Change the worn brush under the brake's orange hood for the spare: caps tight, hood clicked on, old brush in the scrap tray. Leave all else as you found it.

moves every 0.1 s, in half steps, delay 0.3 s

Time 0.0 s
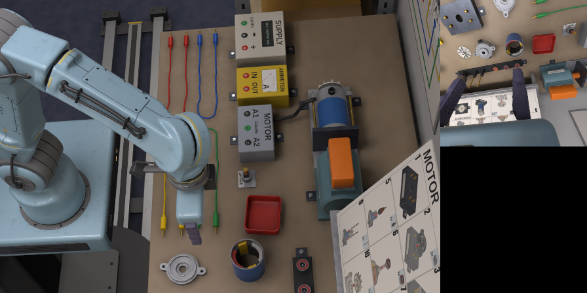C558 R465795402500600501499499600072e394723439

hold
R517504508500508500500
R543510522500520500500
R571518535498538501500
R592522546497558499500
R601524550499572498500
R603526551502582499500
R604526553502588499500
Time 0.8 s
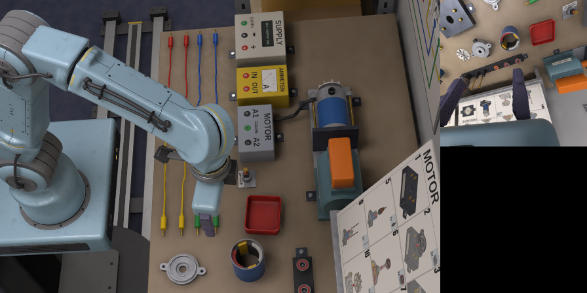C558 R476797408499600500521500598072e401725439

R604526553499592498500
R604526553499590498500
R607530554501584497500
R603532551501574497500
R598532549502558499500
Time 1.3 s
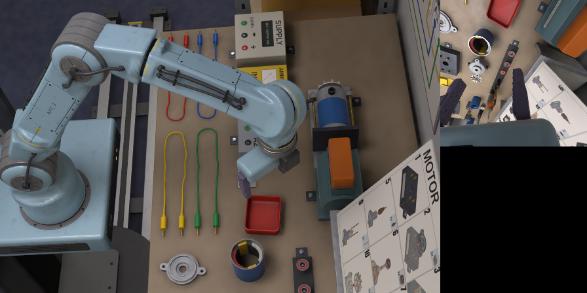C558 R504804422500600500585501552072e425736445

R586530544502538499500
R573528534
R556522525499502498500
R542518518
R525512511
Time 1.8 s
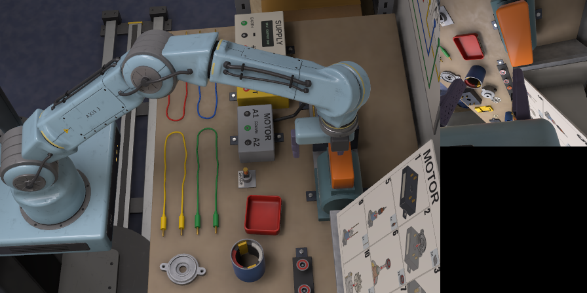C558 R531813436499600500600501500072e449757452

hold
R500500500
hold
hold
R499532498500500500482
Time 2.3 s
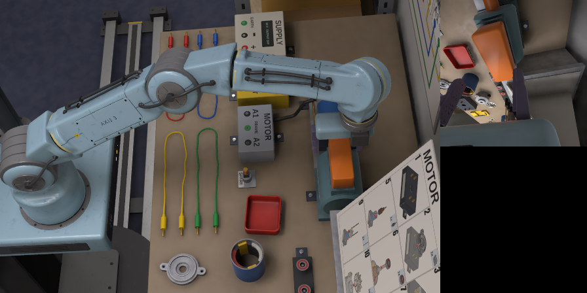C558 R538816439500600500600500501072e457769451

R496562497500498500500
R496572500
R496560500
R496542500
R496520500
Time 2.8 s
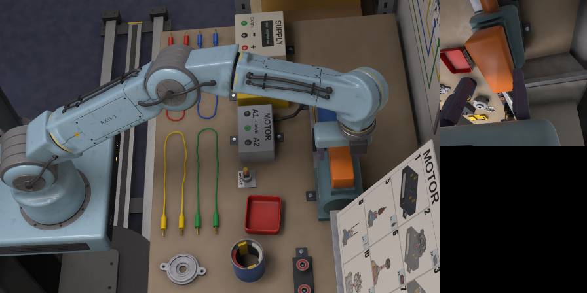C558 R538825439500600500600500502054e457769453

R496504500
hold
hold
R498500501500500500476
hold
hold
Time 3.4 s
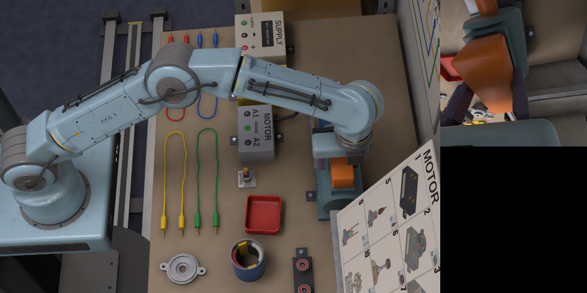C558 R537833439500600500600500502054e457769454

hold
hold
hold
hold
hold
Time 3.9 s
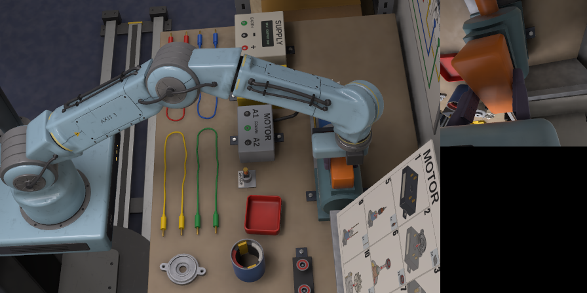C558 R537833439500600500600500502042e457769454

R500464500
R493432503
R463428520
R435456535500496500500
R417478545500474500500
R413496545501448502500
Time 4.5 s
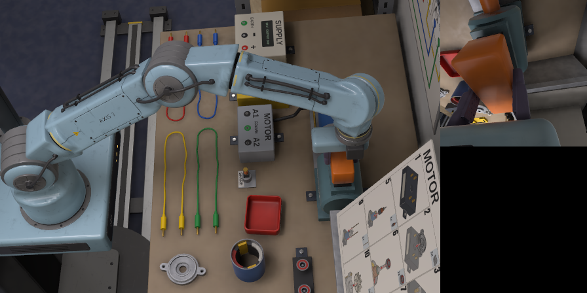C558 R536825439500600500600500501042e455766454

R424514540499428503500
R436522534499416503500
R447534529499412503500
R457542522498412501500
R468552517500412500500
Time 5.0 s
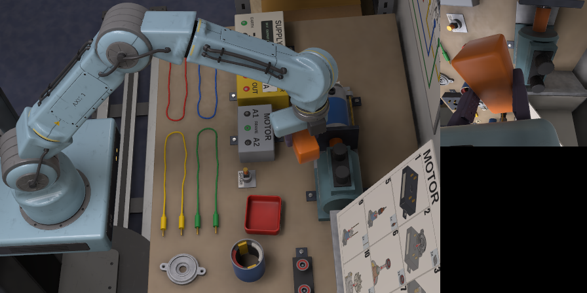C558 R516821450500600500593500536042e437746460

R475562514500412500500
R483576510498414501500
R490586507498424501500
R495590503500456500500
R498588501500484500500
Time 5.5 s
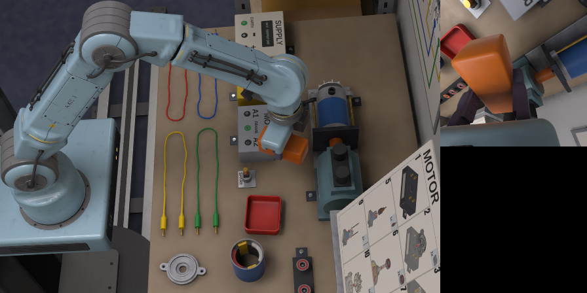C558 R504834456500600500534500594042e433742456

R500574500
R500558500
R500540500
R500524500
R500510500
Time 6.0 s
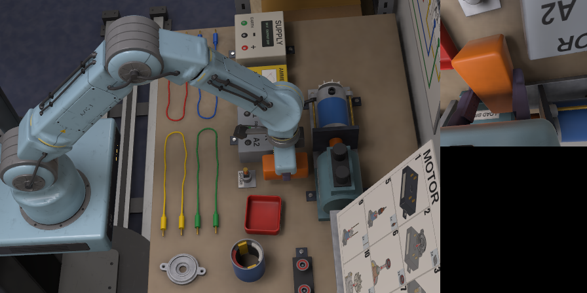C558 R503857457500600500498500600042e442750454

hold
hold
R500500500
hold
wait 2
R500500500500500500512
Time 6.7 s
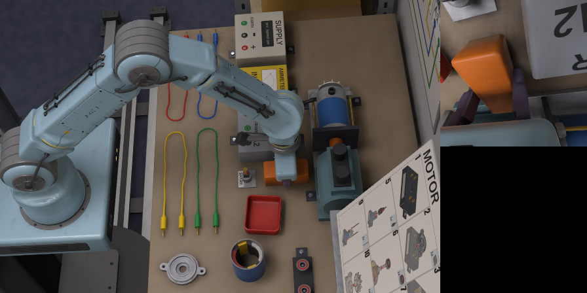C558 R503862457500600500498500600042e445753454

hold
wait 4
R499500503
R500494504
R500470504
R498442501500500500484
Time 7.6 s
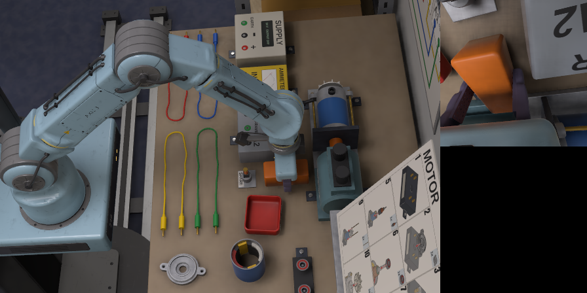C558 R503862457500600500498500600054e445753454

R498410501
R500388500500506500500
R503388496500530500500
R506400493502558499500
R511422490502582499500
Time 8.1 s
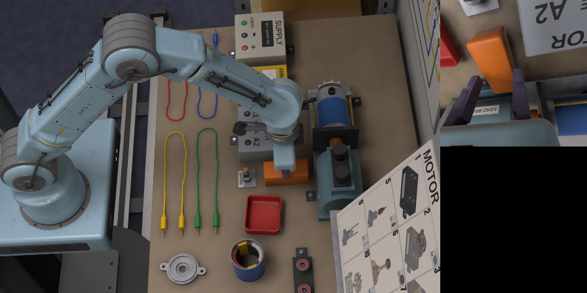C558 R503850458500600500498500600039e439747454

R515440484501596502500
R521456479501598502500
R526464475500600500500
R527476472500598500500
R530484469502598499500
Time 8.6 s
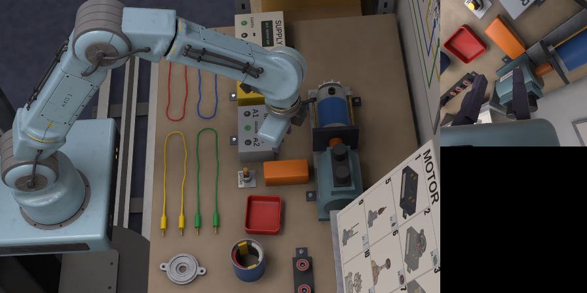C558 R505825456500600500554500584038e430740457

R530490466502598499500
R532494465500600500500
R533498467500600500500
R533500467499600498500
R534500464499598498500
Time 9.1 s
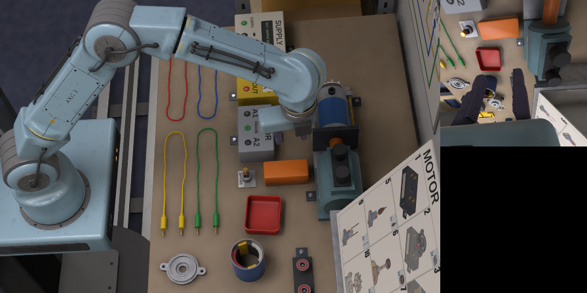C558 R512818448500600500600500504038e435744461

R535500462499600498500
R539502455502600499500
R542506454502594499500
R541530456499570498500
R536552463499546498500
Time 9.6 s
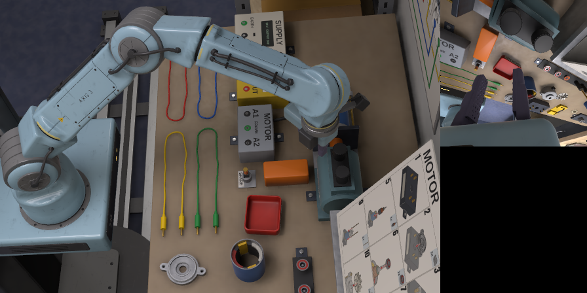C558 R522818438500600500561500421038e445754463

R521562479500522500500
R506560495
R501538506
R499514507499498498477
R499502503
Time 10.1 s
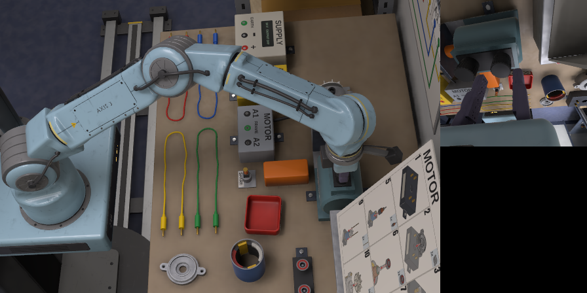C558 R531828428499600500507500400038e456768459

hold
hold
hold
hold
hold
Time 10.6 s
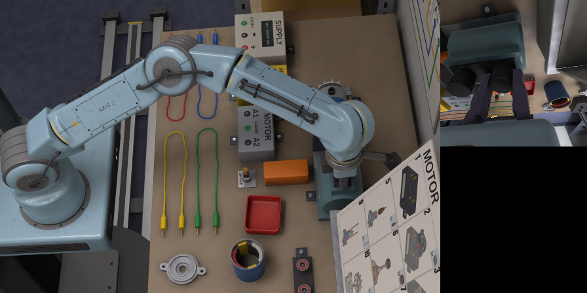C558 R531832429500600500508500400028e457770460

hold
R507500501500452500500
R512500503500402500500
R512500508498384501500
R511500508498386501500
R508500512499388503500
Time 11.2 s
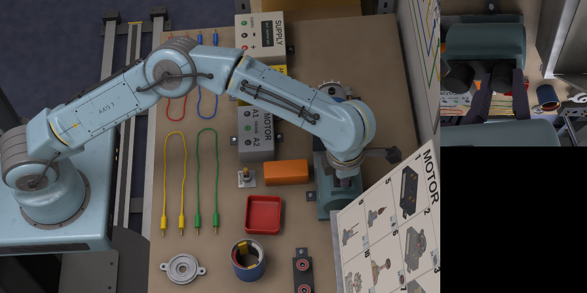C558 R532832429500600500532500405027e457769459

R506500513498386501500
R502500514498388501500
R500500513498388501500
R497500512498388501500
R494502511499388503500
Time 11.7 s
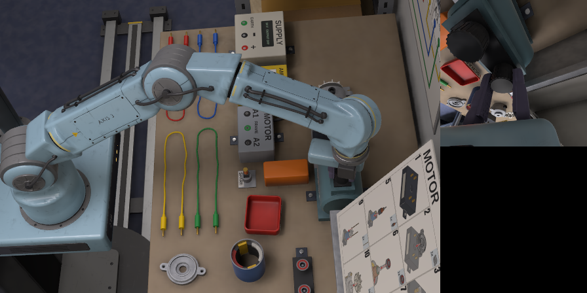C558 R535832432500600500599500484027e456767452

R492502511499390503500
R489502510498390501500
R487502506498390501500
R486502504499388503500
R485502500499390503500
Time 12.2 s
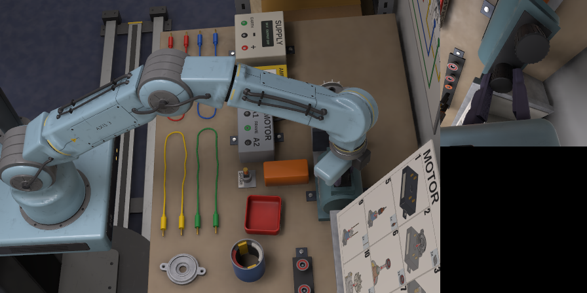C558 R534832435500600500562500578027e454764447

R486502498498388501500
R486502493496390502500
R487502491496392502500
R490502489496394502500
R492502488498396501500
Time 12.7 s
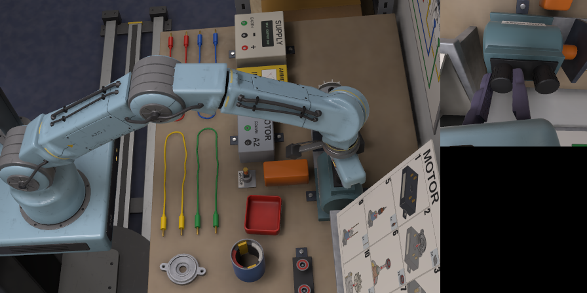C558 R530832436501600501461499592027e451760440

R494502487498394501500
R498502486498396501500
R500502485498398501500
R501502488498426501500
R501502493498468501500
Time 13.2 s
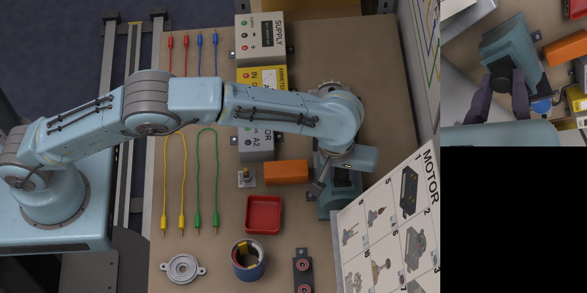C558 R528832433500600501401500515027e449759432

hold
hold
R501502497500502500510
R499502498500502500507
hold
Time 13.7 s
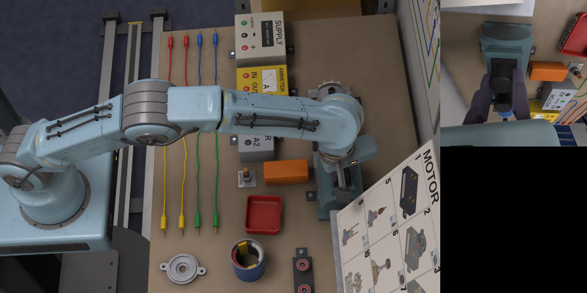C558 R528832432500600500404500471027e449760428

hold
R499500503500510500500
R498500505500548500500
R496500511500584500500
R498500514499600498500
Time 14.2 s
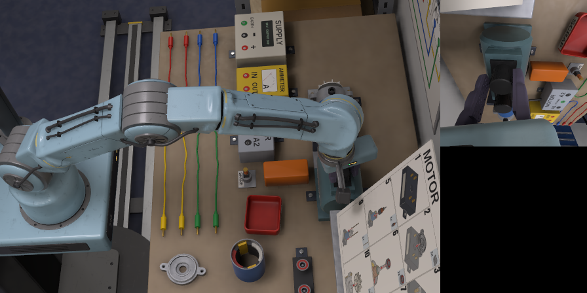C558 R528832431500600500404500472034e449760428

R502500514499604498500
R507500515500604500500
R510500511502606499500
R511500510502608499500
R514500507500608500500
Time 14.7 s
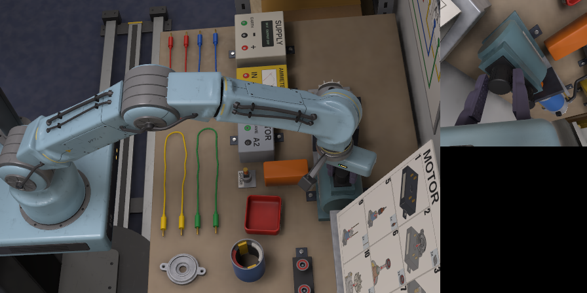C558 R528832435500600500415500552034e449758434

R516500506500610500500
R516500501500610500500
R516500497500612500500
R515500495500614500500
R514500491499616498500
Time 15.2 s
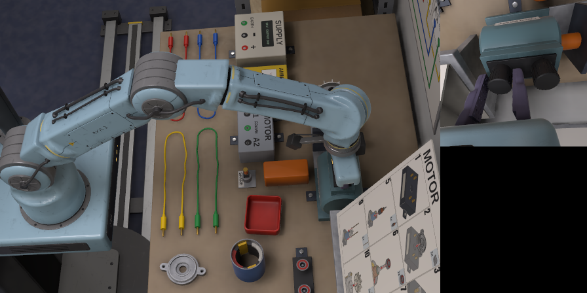C558 R531832437500600500501500600034e452761442

R512500488499616498500
R508500485502614499500
R504500485502612499500
R501500484500610500500
R498500486500612500500
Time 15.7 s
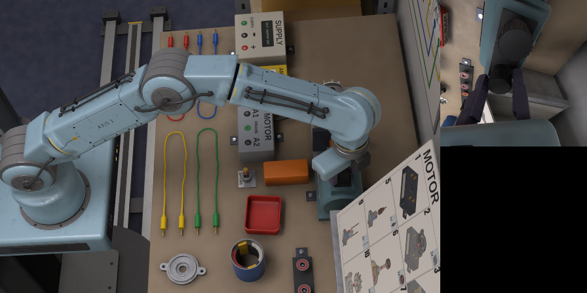C558 R535832434500600500590500545034e455766448

R495500485501612497500
R491500486499612498500
R488500488500614500500
R486500493502614499500
R485500496501608497500
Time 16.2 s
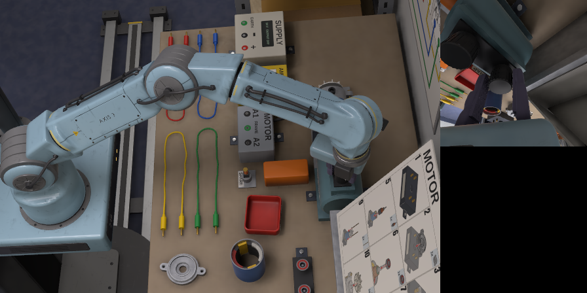C558 R535832430500600500582500443034e457769453

R491500500500570500500
R496502502500530500481
R498500501500508500500
hold
R500500500500500500500
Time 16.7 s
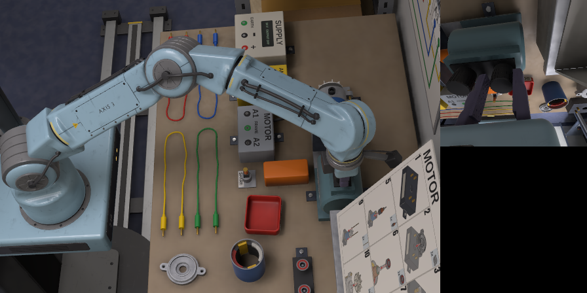C558 R532832429500600500510500400034e457769459

hold
hold
R503500501500492500500
R505500502500450500500
R511500504500406500500
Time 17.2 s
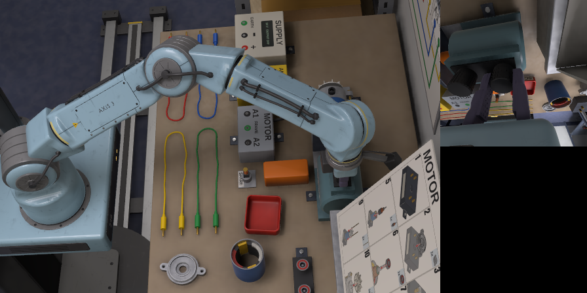C558 R531832429500600500508500400027e457769460

R512500508500390500500
R511500508498386501500
R508500512498390501500
R506500513498390501500
R502500514498388501500
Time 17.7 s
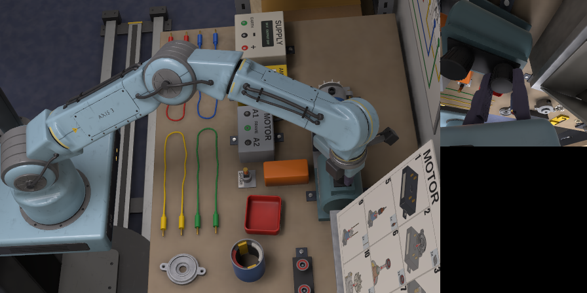C558 R534832430500600500570500428027e456768455

R500500513498388501500
R497500512499390503500
R494500511499388503500
R492500511498388501500
R489500510498388501500
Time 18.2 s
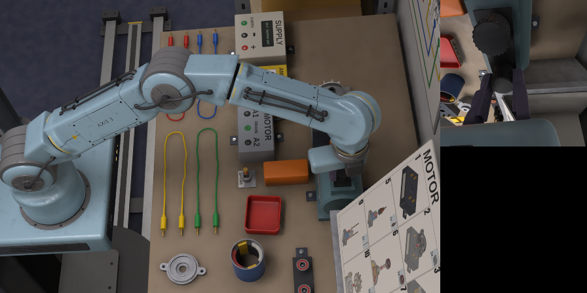C558 R535832433500600500597500526027e456766449

R487502506498388501500
R486502504498390501500
R485502500496388502500
R486502498496388502500
R487502495498390501500
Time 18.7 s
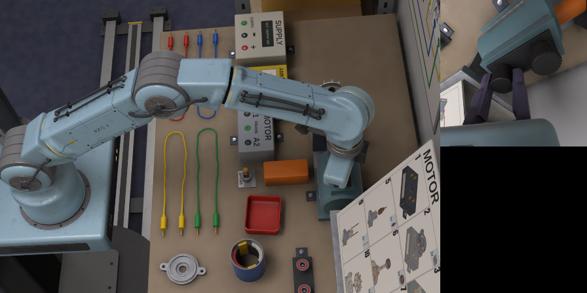C558 R532832436501600501524499597027e453762444

R489502492498394501500
R490502489496394502500
R492502488496394502500
R494502487498394501500
R498502486498394501500
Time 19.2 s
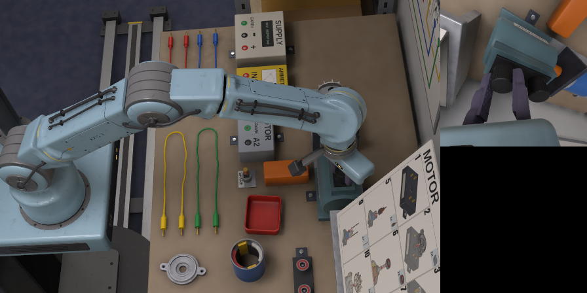C558 R529832435500600501428500569027e450759437

R500502487498398501500
R502502490498424501500
R502502495498468501500
R501502497500494500500
hold
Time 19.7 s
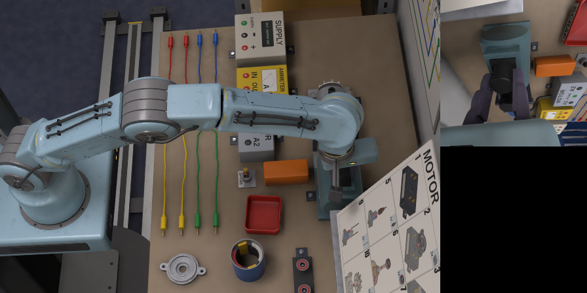C558 R528832432500600500402500479027e449759429

R500502500498500501510
R499502498498500501507
hold
hold
hold
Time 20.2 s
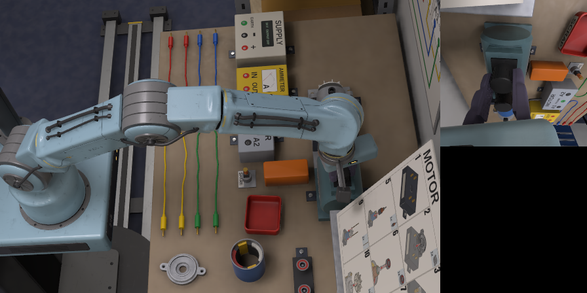C558 R528832432500600500404500471029e449760428

R498500505500528500500
R496500511502568499500
R497500512501594497500
R500498513499602498500
R505498515500604500500
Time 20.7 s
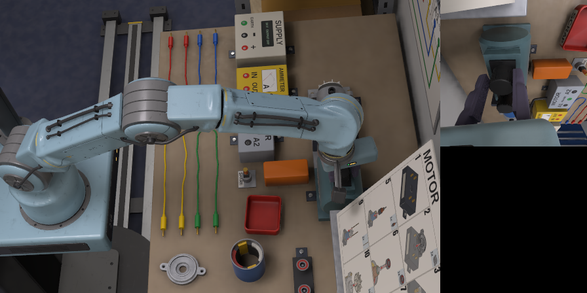C558 R528832432500600500401500487034e449759429

R509500514502606499500
R511502510502606499500
R512500508500606500500
R514500507500608500500
R514500502500610500500
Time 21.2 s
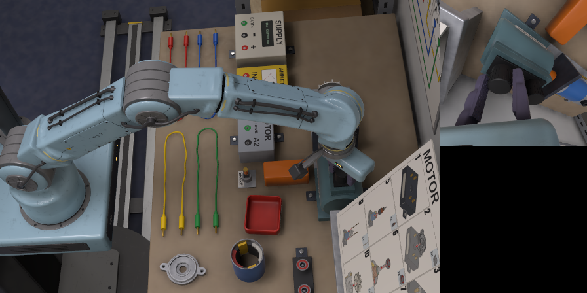C558 R529832436500600500435500576034e449758437

R517500499500610500500
R516500497500612500500
R515500493499614498500
R512500488499614498500
R509500487502614499500
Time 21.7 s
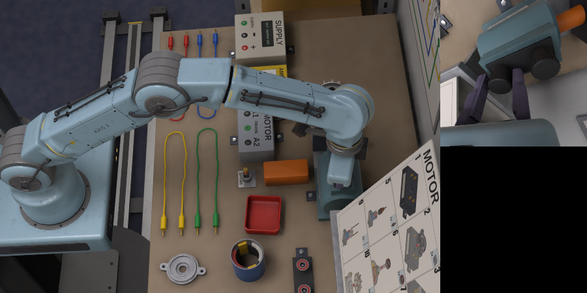C558 R533832436500600500533500594034e453762444

R507500486502614499500
R504500485500612500500
R500500485500612500500
R497500484501612497500
R493500485501610497500
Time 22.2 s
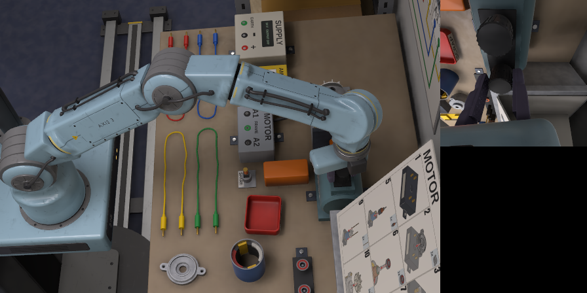C558 R535832433500600500599500514034e456767449

R490500487502610499500
R487500491500612500500
R486500493500610500500
R487500500502594499500
R492500502500554500500
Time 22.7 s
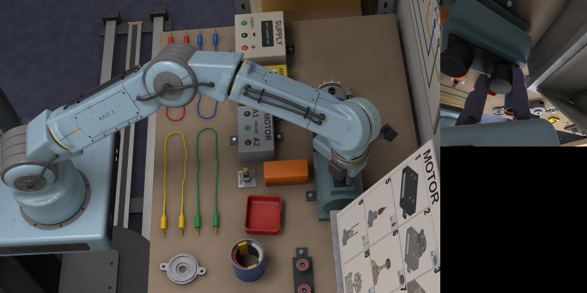C558 R534832429500600500561500421034e457769454

R496502502500522500481
hold
R501500502
hold
hold
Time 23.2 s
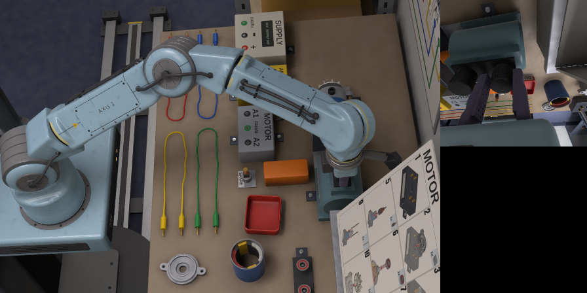C558 R531832429500600500507500400028e457769459

hold
R503500501500482500500
R508500503500436500500
R511500506500398500500
R512500508500388500500
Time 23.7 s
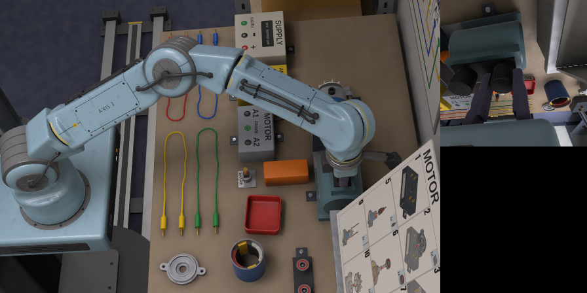C558 R532832429500600500510500400027e457769460

R510500511498388501500
R508500512498386501500
R504500514498388501500
R502500514498388501500
R500500513498386501500
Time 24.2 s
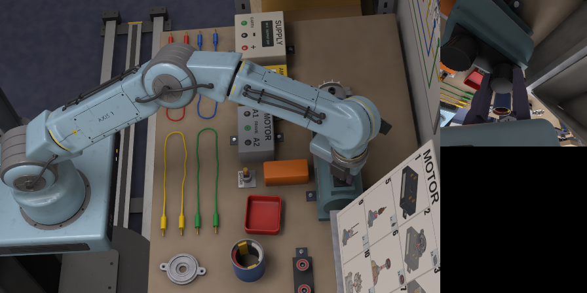C558 R534832431500600500586500450027e456768453

R495500513498388501500
R492500512498388501500
R490500511499390503500
R489500510499388503500
R487500506498388501500
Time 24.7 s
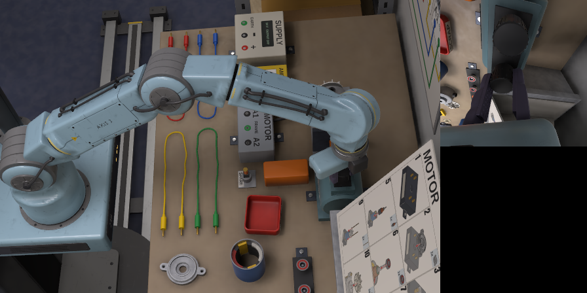C558 R534832434500600500586500552027e455765448

R486500504498388501500
R485502500498388501500
R486502498498390501500
R487502495496392502500
R489502492496392502500
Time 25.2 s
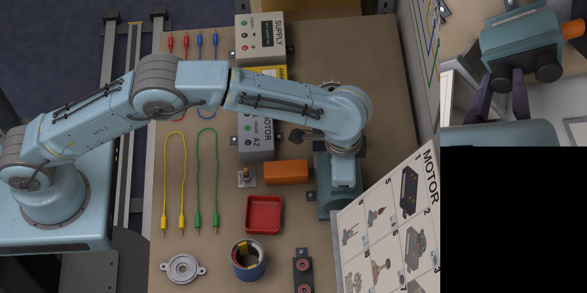C558 R531832436501600501496499600027e452761442

R490502489498394501500
R492502488498394501500
R496502486498394501500
R499502487498394501500
R500502487498402501500
